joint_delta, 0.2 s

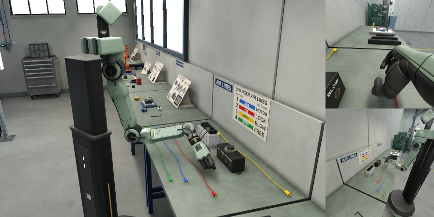R joints 55 7 95 -45 -70 99, 303 -553 65, 25 -50 -83, -78 -62 13, 18, tips 22 31 129, 23 82 130, 8 52 90, -14 48 80. Torso joints 725. Base. Camera -817 -1240 848, 68 66 -32, 69 -73 -3

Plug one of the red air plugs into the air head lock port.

R508536458477435554501t500501500i500500500m500500499r500500499 B500500500
